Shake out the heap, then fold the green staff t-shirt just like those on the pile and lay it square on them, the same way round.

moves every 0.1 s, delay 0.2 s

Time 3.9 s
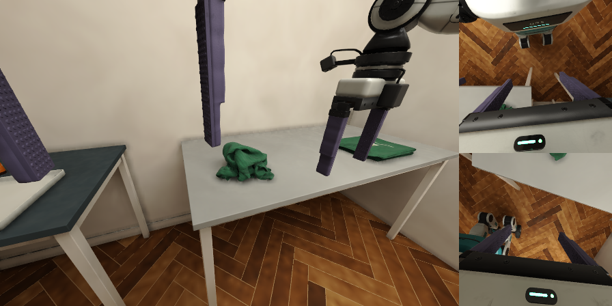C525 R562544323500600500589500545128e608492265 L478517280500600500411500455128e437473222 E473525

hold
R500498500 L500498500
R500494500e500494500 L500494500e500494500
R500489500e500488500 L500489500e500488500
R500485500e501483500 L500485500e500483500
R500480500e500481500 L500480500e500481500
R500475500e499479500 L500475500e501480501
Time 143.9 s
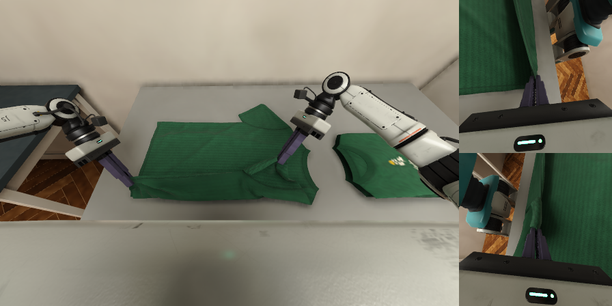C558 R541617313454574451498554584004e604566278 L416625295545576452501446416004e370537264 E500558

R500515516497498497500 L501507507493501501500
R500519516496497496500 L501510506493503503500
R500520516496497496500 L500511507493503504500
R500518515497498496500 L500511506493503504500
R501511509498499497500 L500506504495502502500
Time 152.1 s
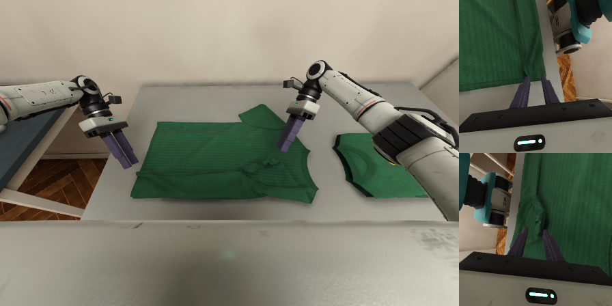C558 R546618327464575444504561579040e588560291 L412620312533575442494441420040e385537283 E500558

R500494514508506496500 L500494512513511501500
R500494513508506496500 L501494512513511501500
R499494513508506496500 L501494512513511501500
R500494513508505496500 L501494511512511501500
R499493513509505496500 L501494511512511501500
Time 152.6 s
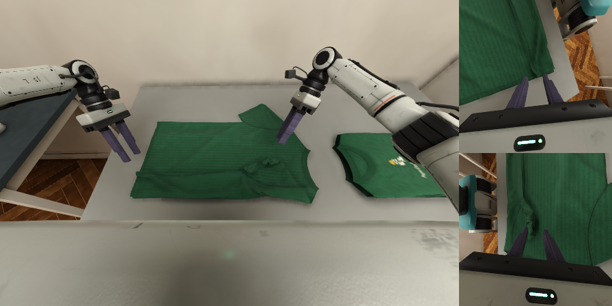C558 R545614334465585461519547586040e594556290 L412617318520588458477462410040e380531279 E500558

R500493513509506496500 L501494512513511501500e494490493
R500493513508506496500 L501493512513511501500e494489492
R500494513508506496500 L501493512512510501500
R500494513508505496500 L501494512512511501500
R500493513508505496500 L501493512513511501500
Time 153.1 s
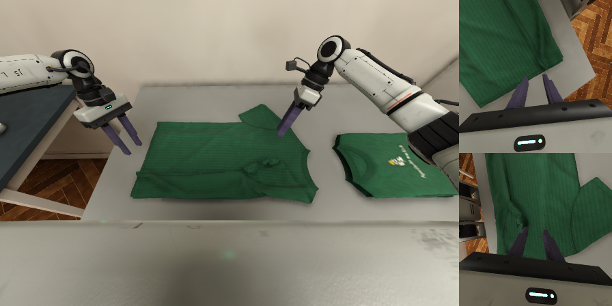C558 R545611342469593479531531590040e598554288 L413613325511597477458483411040e377526274 E500558

R501493513508506495500 L502492513513511501500
R501493513509506496500 L502493513513511501500
R500493513508505496500 L502493513513511500500
R500493513508505496500 L502492512512510500500
R500494514508506496510 L502493512512511501510
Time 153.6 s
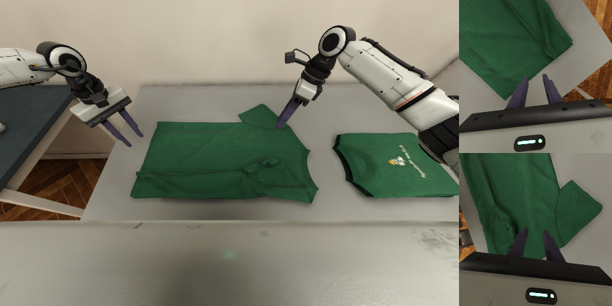C558 R546607349476597497543514589040e600552287 L414610332507600499440504420040e373524268 E500558

R501500518507507500500 L501499515511511504500
R502505522507508504500 L500504518510511506500
R503508524506509505500 L500507519509512506500
R502509524506508505500 L500507519509512506500
R501508524506508506500 L500507519509511506500
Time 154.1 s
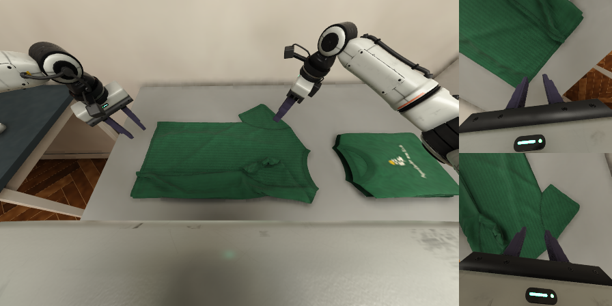C558 R546606359477596513555501584050e601553287 L414609340503598519424515437050e372525267 E500558

R502508524506509506500 L500507519509511506500
R502508524507509505500 L500507519510511507500e504500506
R502508524507508505500 L500507519510511507500
R502507524507508506500 L500506519509511506500
R503507524506509506500e499504499 L500506519509511506500
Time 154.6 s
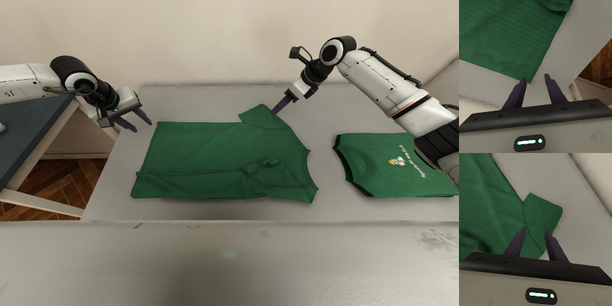C558 R547611372471591528567499574050e600557286 L414613351497593536410514458050e374526270 E500558

R503508524506509505500 L500506519510512506500
R503507524507509505500 L500506519510512506500
R503507523507509505500 L500506519509511506500
R503507524506508505500 L501505519509511506500
R503507524506508505500 L501506519509511507500
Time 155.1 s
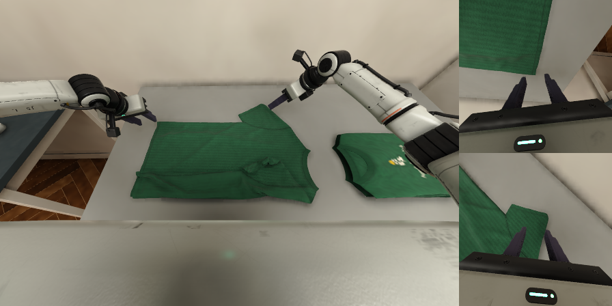C558 R549615385467584544579498561050e598561286 L414616362497585553402508481050e375529272 E500558

R502507522506508505500 L501505517509511506500
R502505513504505503500 L500503510506507503500
R501501504502502501500 L500501503502502501500
hold
hold
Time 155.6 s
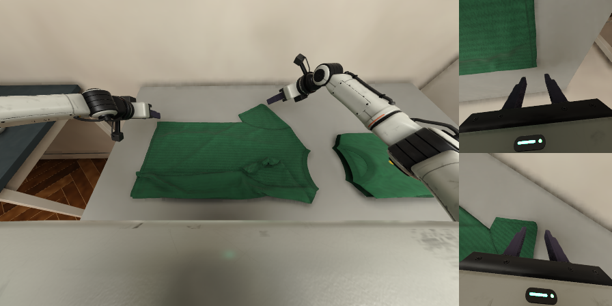C558 R550618395467577555586500551050e594564286 L415619369499577564400500498050e376532273 E500558

R495509506500500500492 L501508506500500500492
R490517511 L502516512
R488520513 L503520515
R490519513500499500500 L503519513
R494516507 L502516508
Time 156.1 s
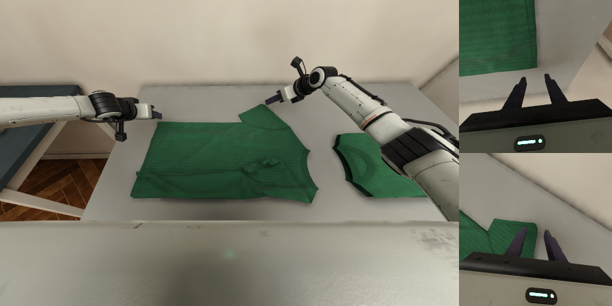C558 R547623398467577555586500551042e587565289 L416623373499577564400500498042e379535277 E500558

R498513502 L500512503
R500512499 L500510500
R500510500 L500510499e503504503
R500506500 L499507500e502503502
R500502500 L500502501501500500500e501500501
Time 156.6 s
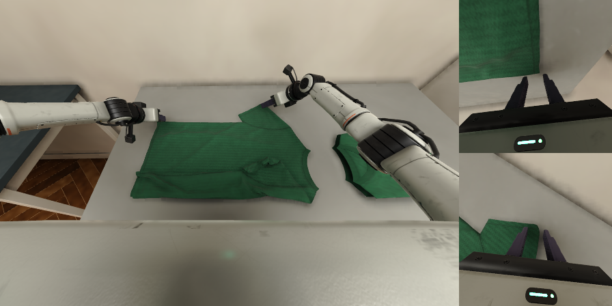C558 R545631401467577555585500552042e581567291 L416631376499577564400500498042e382539280 E500558

Le501499501
hold
hold
hold
R500501500 L500501499
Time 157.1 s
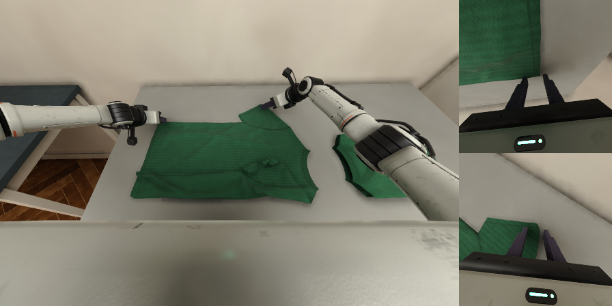C558 R545632401467577555586500552042e580567291 L416632376499576565400500498042e383539281 E500558

L500503499
R500502500 L499504500
L500504500
R500502500 L500504500
L500504500
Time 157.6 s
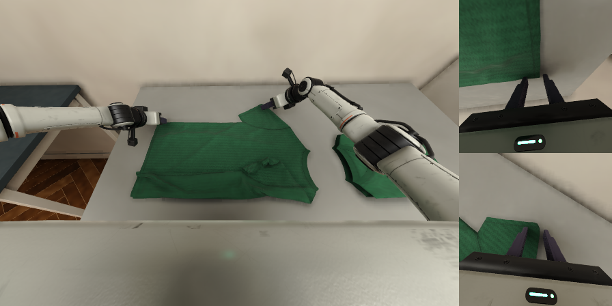C558 R545633401467577555586500552042e580567291 L416634376499576565400500498042e383540281 E500558

R500502500 L500503500
R500503500 L500503500
R500503500 L500503500
R500503500500500500491 L500503500500500500491
hold
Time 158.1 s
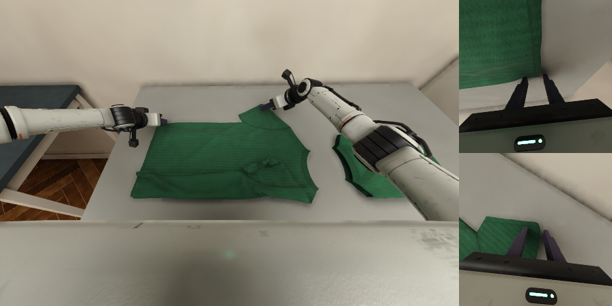C558 R545634401467577555586500552042e579567291 L416635376499576565400500498041e383541281 E500558

hold
hold
R500501500500500500496 L498503500499499501497
hold
R500502501
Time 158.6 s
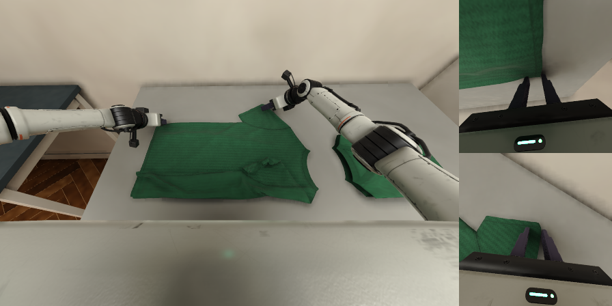C558 R545635401467576555586500552029e579567291 L417635376499576565400500498030e383541281 E500558

R500502501 L498504499
R500502500500500500491 L498504499499500500491
R500503500
R500503500499500500497 L498503500500500501496
R500504500
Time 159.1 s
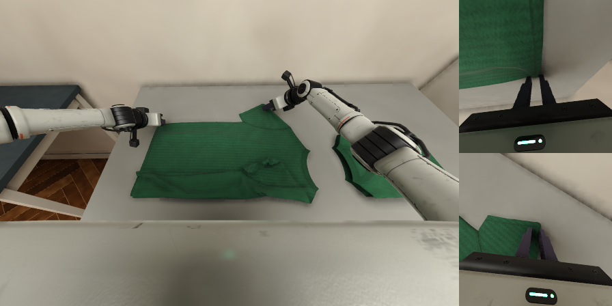C558 R545635401466576555586500552020e579568291 L417635376499576565400501498021e383541281 E500558

R501504500500501499497 L498504500499500501497
hold
R501505500499500500494 L498504499499500500493
hold
R501504500500500499497 L498504500499499501497
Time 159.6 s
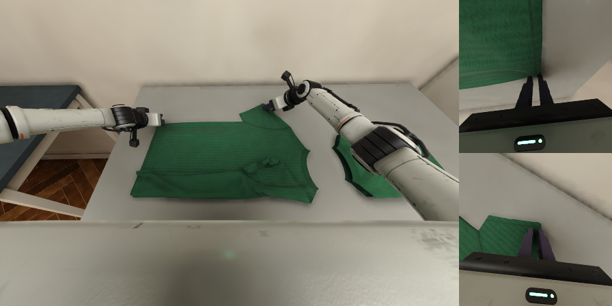C558 R545635401466576555586501551008e578567292 L417635376499576565400500499007e383541281 E500558

hold
R501504500499500499497 L499505500500500500497
hold
L499504499499500500500
hold
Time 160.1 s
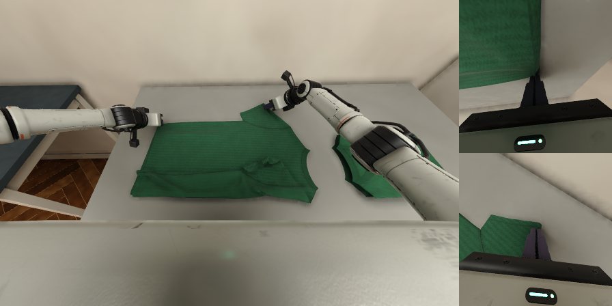C558 R545635402466576555586500552003e578567292 L417635376499576565400500498002e383541281 E500558

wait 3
R501505500
hold
hold
R501497495500497497500 L499499498498495497500
R501490491501493494500 L500495496496490493500
R500485490503491493500 L501491496496488491500
R499483489503491493500 L501489496497488490500
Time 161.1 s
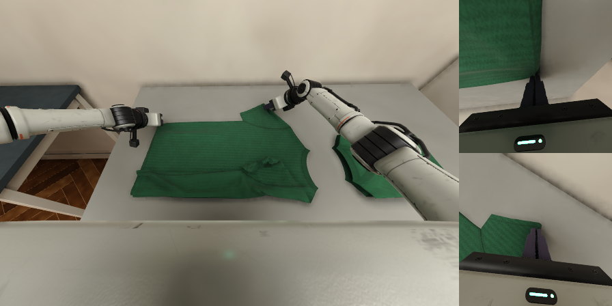C558 R545634400467577554584497555003e582567290 L416634375498577563400504493002e383540280 E500558

R499483489502491493500 L501489496497488491500
R500484489501491493500 L501490496497488491500
R500486487501491493500 L501492495497487491500
R499488485501491493500 L500494494497486491500
R499489485500490493500 L500495494496487492500
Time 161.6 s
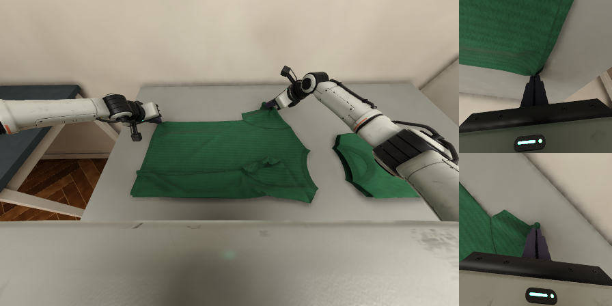C558 R545625394469579552572484567003e591565287 L417629373498581558407520470002e381538279 E500558

R499489485500490493500 L501495494496487492500
R499489484500490493500 L501495494497486491500
R499489484500490493500 L500495493497486491500
R499488484500491493500 L501495493497487492500
R499489484500491492500 L501495493497487492500
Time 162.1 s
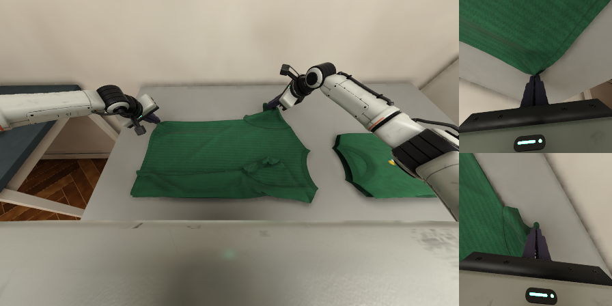C558 R545619385471583548556474579003e597562285 L417626370498585552422531445002e380537278 E500558

R499489485499490493500 L501495494497486492500
R499489485499490493500 L500496493496486492500
R499492483500490493500 L500497493496486492500
R499495482500490494500 L501498493497486493500
R500495482499490494500 L500499492497486494500
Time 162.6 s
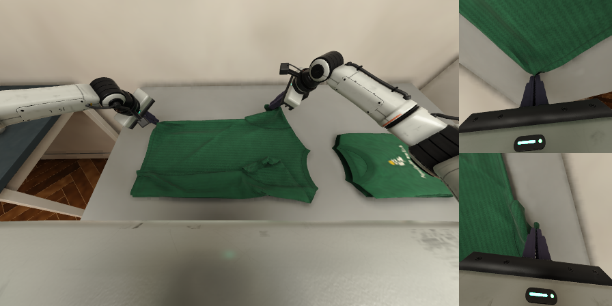C558 R544613376475587542536468587003e602558284 L417623366498589546445537425002e379537277 E500558

R499495482499490494500 L500498492497486494500
R499496482499490494500 L500499492497485493500e499496499
R499496482499489494500 L500499492496485493500
R499496482499489494500 L500499492496486494500
R500496482499490494500 L501499492497486494500
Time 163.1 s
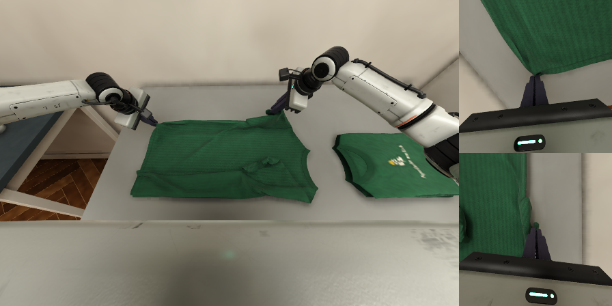C558 R544610366477590537515466593003e605556282 L418623361498592540473538412002e378536276 E500558

R500495483499490494500 L501499492497485494500
R499496483499490494500 L501499492497485494500
R500500483499490495500e506494498 L500500493497485494500
R500505483499490495500 L500502493497485495500
R499506484499490496500 L501503493497485495500
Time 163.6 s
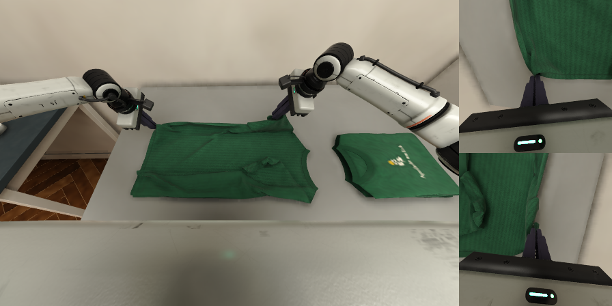C558 R543608357481593532493466594003e608553281 L418622357498594534503534406002e378536275 E500558

R499506484499490496500 L501503494498485495500
R500507484499490496500 L500504493498485496500
R500507484499490496500 L500503493497485496500
R500506484499490496500 L501503494497485495500
R500506484499490495500 L501503494498485495500e500499500
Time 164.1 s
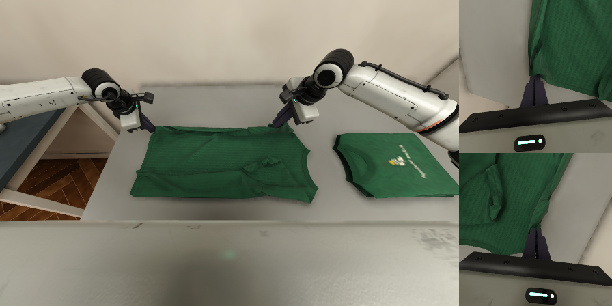C558 R543611348483595527473469591003e610553279 L418623353498596528533528410002e378537275 E500558

R500507485499490495500 L500503493498485496500e499498499
R499507485499490496500 L500503493498485496500
R499510484500490497500 L500504494498484496500
R500512484500489497500 L500505494498484496500
R500514484500489497500 L500506494499484496500
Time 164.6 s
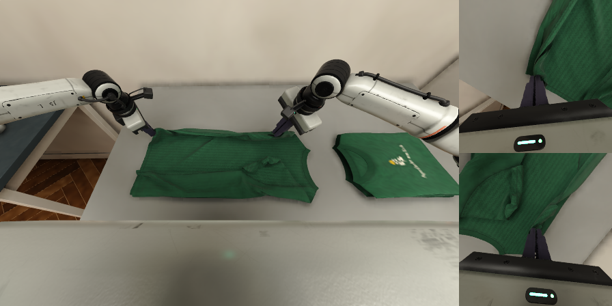C558 R543614339486596523453473584003e612553277 L418624350499597524560520422002e377537275 E500558

R500514485501489497500 L500506494499483496500
R500514485501489497500 L500505494499483496500
R500514484500489497500 L500505495499484496500
R500514484500489497500 L500505495499484496500
R500513486500490497500 L500505495499484497500
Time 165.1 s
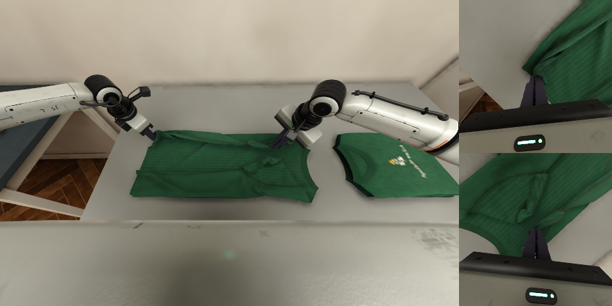C558 R543622330487597521435475572003e614555274 L418627346499598521582513445002e377539274 E500558

R500508491500494498500 L500503497500490498500
L501501499
R500500500500499500500 L500500500500500500500
L500500500
hold
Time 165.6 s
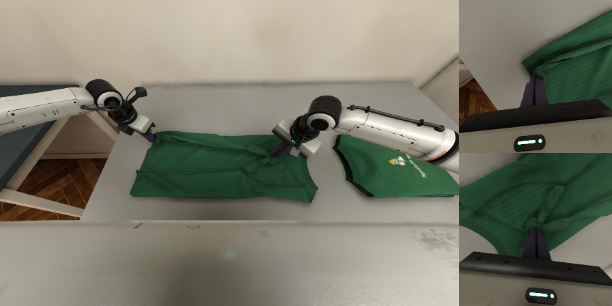C558 R542626325488597520426477564003e615556273 L418629345499598520591509461002e377540273 E500558

hold
hold
R500499498501501500500 L499500496501502500500
R500499496501503501500 L498499492501503501500
R501499494501503501500 L497499490502503501500
R501499494501503501500 L497499490502503500500
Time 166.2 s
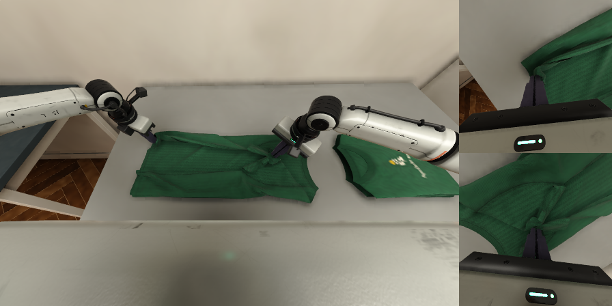C558 R542626325487597521427477564003e615556272 L418629343499598521590510459002e375540272 E500558

R501500495501503501500 L498500490501504500500
R501500495501502502500 L498500490501504501500
R501501494501503502500 L497501491503504502500
R501501493501504502500 L497503490504505502500
R501501492501504502500 L497504490504506501500
